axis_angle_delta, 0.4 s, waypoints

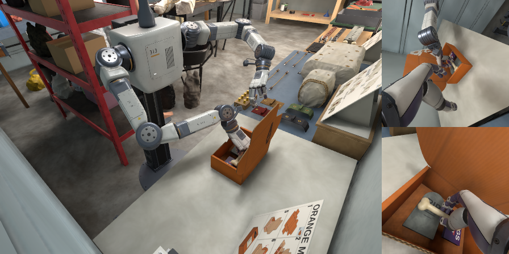R 564 56 818, 0 0 -100, 100 8 0, 12, tips 15 33 124, 23 59 125, 6 60 125, -10 43 56, -22 42 51. L 496 266 973, 42 2 -91, -4 100 0, 81, tips 15 1 125, 24 -94 126, 6 -95 125, -10 -40 66, -21 -39 59. Base. Camera 901 -546 1555, -57 51 -65, 70 72 -5

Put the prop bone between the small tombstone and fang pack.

right position: -0.1 -0.1 -0.2; rotation: 0.66 -0.60 0.45 0.2; gripper: 2.2; thumb: 0.0 -0.4 0.0; index: 0.0 0.6 0.0; middle: 0.0 0.6 0.0; ring: 0.0 -0.1 0.0; little: 0.0 0.0 0.0
left position: 0.0 0.0 0.0; thumb: 0.0 0.0 0.0; index: 0.0 0.0 0.0; middle: 0.0 0.0 0.0; ring: 0.0 0.0 0.0; little: 0.0 0.0 0.0
base: 0.0 0.0 0.0
